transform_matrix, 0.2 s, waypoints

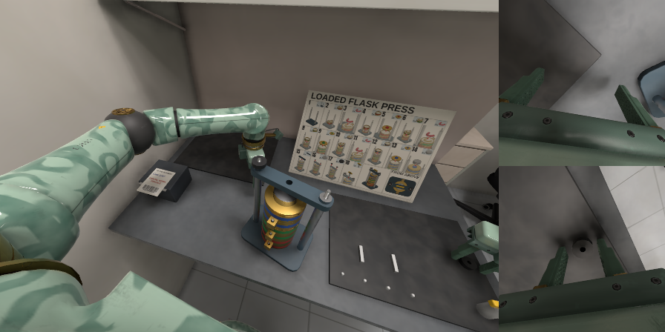R 496 -429 29, 0 0 -100, -25 -97 0, 46. L 542 192 63, 0 2 -100, -83 -55 -1, 110. Base. Camera 133 31 538, 64 27 -72, 39 -92 0
right matrix: 0.968 -0.253 -0.003 0.496 -0.253 -0.968 0.001 -0.429 -0.003 0.000 -1.000 0.029; gripper: 0.046
left matrix: 0.552 -0.834 0.004 0.542 -0.834 -0.552 0.020 0.192 -0.015 -0.014 -1.000 0.063; gripper: 0.110
base: 0.000 0.000 0.000

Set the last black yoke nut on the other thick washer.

right matrix: 0.967 -0.254 0.000 0.497 -0.254 -0.967 0.001 -0.429 0.000 -0.001 -1.000 0.023
left matrix: 0.552 -0.834 0.004 0.542 -0.833 -0.552 0.020 0.193 -0.014 -0.014 -1.000 0.063
